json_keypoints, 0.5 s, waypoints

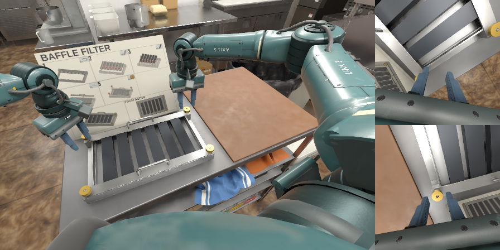R 530 -287 89, 0 0 -100, 19 98 0, 36. L 535 81 90, -1 0 -100, -56 83 1, 36. Base. Head -30 46. Camera 99 -40 487, 60 -35 -72, -50 -87 0
{"right": {"points": [530.1, -287.0, 208.6, 524.5, -314.0, 88.5, 535.3, -259.3, 88.7]}, "left": {"points": [536.9, 80.9, 209.6, 519.9, 104.3, 89.8, 551.1, 57.6, 89.4]}, "base": [0.0, 0.0, 0.000], "head": [-0.525, 0.804]}

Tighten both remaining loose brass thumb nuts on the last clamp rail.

{"right": {"points": [535.8, -287.8, 208.6, 534.1, -315.5, 88.6, 537.8, -259.9, 88.7]}, "left": {"points": [578.7, 76.1, 209.6, 549.6, 76.6, 89.8, 605.6, 74.1, 89.3]}, "base": [0.7, 0.6, 0.000], "head": [-0.516, 0.802]}
